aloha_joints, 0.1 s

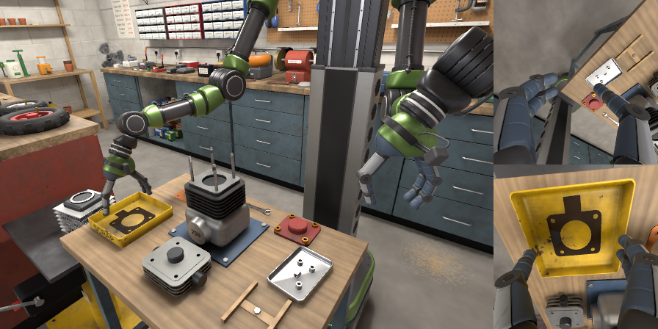R joints 15 26 59 14 -47 157, 671 -361 81, 0 0 -100, -100 -2 0, 124, tips 0 -71 146, 12 70 147, -12 70 147. L joints 22 15 107 41 -106 121, 538 333 266, 0 0 -100, 59 -81 0, 54, tips 0 36 146, 12 -35 146, -12 -34 146. Torso joints 709. Base. Camera 1027 395 549, -70 -56 -44, -61 79 -4
[0.390, 0.270, 1.863, 0.710, -1.853, 2.109, 0.43, 0.000, 0.036, 0.146, 0.012, -0.035, 0.146, -0.012, -0.034, 0.146, 0.267, 0.452, 1.038, 0.253, -0.822, 2.742, 0.98, 0.000, -0.071, 0.146, 0.012, 0.070, 0.147, -0.012, 0.070, 0.147, 0.709, 0.000, 0.000, 0.000]

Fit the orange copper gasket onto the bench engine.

[0.390, 0.269, 1.864, 0.710, -1.852, 2.108, 0.42, 0.000, 0.036, 0.146, 0.012, -0.035, 0.146, -0.012, -0.034, 0.146, 0.267, 0.452, 1.038, 0.253, -0.822, 2.742, 1.00, 0.000, -0.075, 0.146, 0.012, 0.074, 0.147, -0.012, 0.074, 0.147, 0.709, 0.000, 0.000, 0.000]
